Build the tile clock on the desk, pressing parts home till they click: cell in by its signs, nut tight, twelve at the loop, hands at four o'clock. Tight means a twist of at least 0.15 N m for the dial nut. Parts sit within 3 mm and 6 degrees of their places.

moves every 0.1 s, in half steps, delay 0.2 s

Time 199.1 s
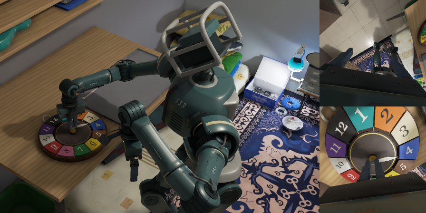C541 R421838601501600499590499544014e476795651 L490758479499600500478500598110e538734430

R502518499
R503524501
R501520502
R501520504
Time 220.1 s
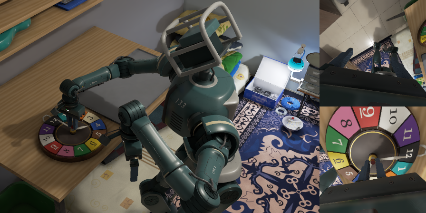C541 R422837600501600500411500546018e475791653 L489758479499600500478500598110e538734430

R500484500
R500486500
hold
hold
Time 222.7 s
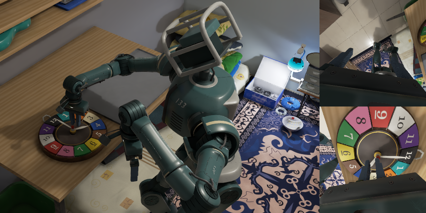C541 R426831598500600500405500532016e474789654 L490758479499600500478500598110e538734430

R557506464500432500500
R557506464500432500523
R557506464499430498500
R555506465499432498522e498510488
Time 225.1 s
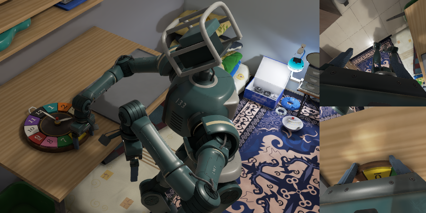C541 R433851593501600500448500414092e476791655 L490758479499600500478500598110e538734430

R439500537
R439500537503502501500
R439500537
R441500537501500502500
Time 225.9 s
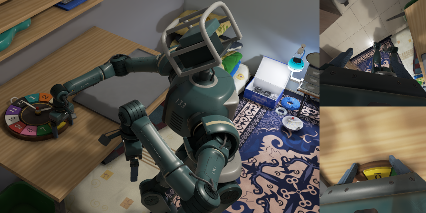C541 R408851609501600500448500414092e470787649 L490758479499600500478500598110e538734430

R474490516
R498484501
R507486495
hold
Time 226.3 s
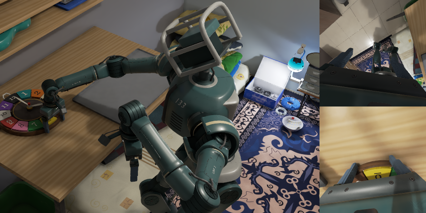C541 R398850615501600499448500415092e466785644 L489758479499600500478500598110e538734430

hold
hold
R502480499
R506456500
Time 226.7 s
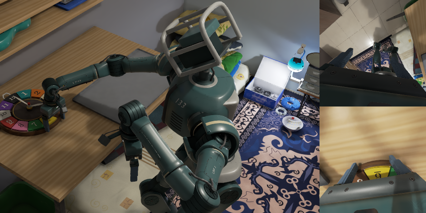C541 R399848614500600500448500415092e467784646 L489758479499600500478500598110e538734430

R528434500
R555426499
R583424499e538486567
R599428497
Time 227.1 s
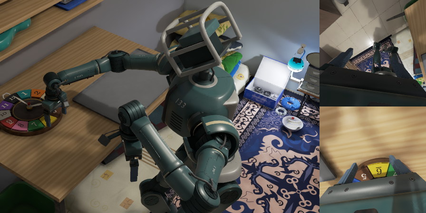C541 R403838614500600500448500415092e468781650 L489758479499600500478500598110e538734430

R602432499
R594440499
R575454500
R553468500
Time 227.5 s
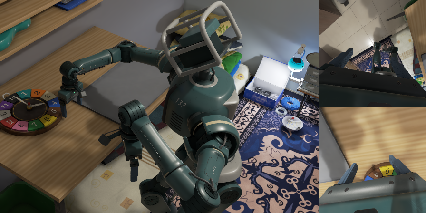C541 R420825614499600500448500414092e476778664 L490758479499600500478500598110e538734430

R527484498
hold
R500500500499502498500
hold
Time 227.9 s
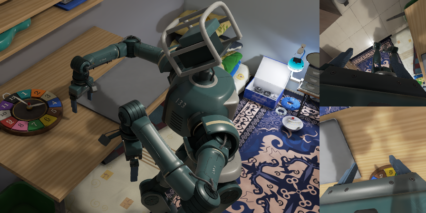C541 R431817614499600500448500414092e481775670 L490758479499600500478500598110e538734430

hold
hold
hold
hold
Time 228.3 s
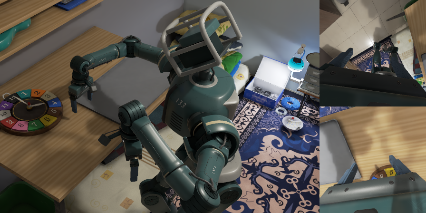C541 R431817614500600500447500415092e481775669 L490758479499600500478500598110e538734430

hold
hold
hold
hold
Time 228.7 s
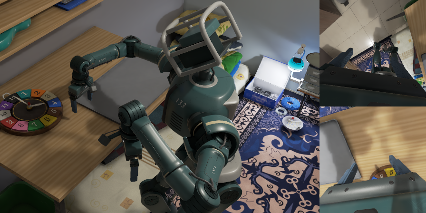C541 R431817614500600500447500415092e481775669 L490758479499600500478500598110e538734430

hold
hold
hold
hold
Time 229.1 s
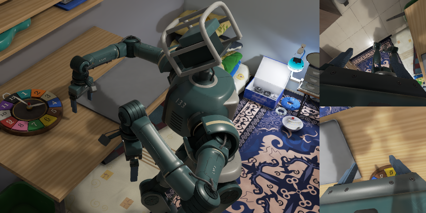C541 R431817614500600500447500415092e481775669 L490758479499600500478500598110e538734430

done
